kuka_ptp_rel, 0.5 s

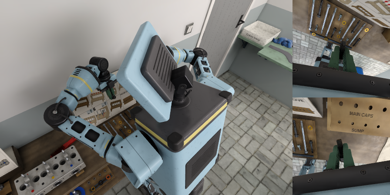R joints 105 48 -80 121 93 -98 54, 400 -200 195, 0 0 -100, 31 -95 0, 10. L joints 113 29 -82 97 115 -102 83, 416 99 260, -30 -7 -95, 19 -98 1, 10. Torso joints 474. Base. Camera -152 403 1002, 45 -47 -76, -66 -75 7

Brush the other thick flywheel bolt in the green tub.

R: PTP_REL {A1 -0.01, A2 0.24, A3 0.05, A4 0.21, A5 0.02, A6 0.05, A7 -0.03}
R: GRIP(0.0)
L: PTP_REL {A1 0.06, A2 -0.11, A3 0.00, A4 0.10, A5 0.03, A6 0.03, A7 0.22}
L: GRIP(0.0)
SET_base({forward -2.0, left 88.2, turn_left 1.68})
